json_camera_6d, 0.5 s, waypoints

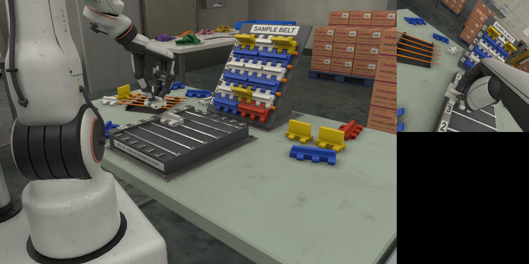R -133 -119 1044, 6 92 39, 78 -28 56, 6, tips 21 52 177, 35 78 178, 9 80 178, -14 60 80, -31 59 72. Base. Camera 402, -3 -93 -37
{"arm": {"position": [-0.133, -0.119, 1.044], "rotation": [-0.624, -0.271, 0.733, 0.780, -0.282, 0.559], "gripper": 0.006, "thumb": [0.021, 0.052, 0.177], "index": [0.035, 0.078, 0.178], "middle": [0.009, 0.080, 0.178], "ring": [-0.014, 0.060, 0.080], "little": [-0.031, 0.059, 0.072]}, "base": [0.000, 0.000, 0.000]}

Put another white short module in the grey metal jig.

{"arm": {"position": [-0.044, -0.096, 0.971], "rotation": [-0.684, -0.248, 0.686, 0.727, -0.312, 0.611], "gripper": 0.000, "thumb": [0.023, 0.072, 0.170], "index": [0.032, 0.067, 0.174], "middle": [0.008, 0.073, 0.174], "ring": [-0.014, 0.060, 0.079], "little": [-0.031, 0.059, 0.072]}, "base": [0.000, 0.000, 0.000]}
